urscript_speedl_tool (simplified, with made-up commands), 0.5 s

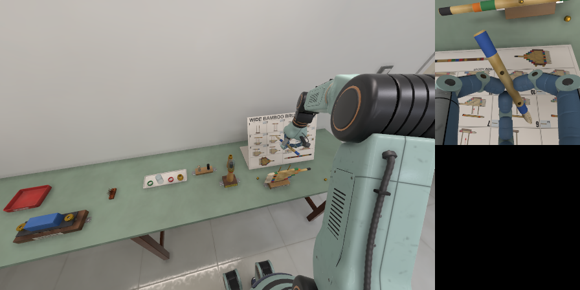R 351 511 519, 4 99 11, -92 -1 40, 11, tips 0 -12 130, 14 8 132, -11 3 130. Base. Camera 698, 0 70 72, 100 0 0

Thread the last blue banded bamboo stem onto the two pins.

speedl(in_tool([0.032, 0.039, -0.021, -0.01, 0.09, -0.99]), a=5)
rq_move(255)
set_thumb([0.000, 0.000, 0.000])
set_index([0.000, 0.000, 0.000])
set_middle([0.000, 0.000, 0.000])
set_base([0.000, 0.000, 0.000])
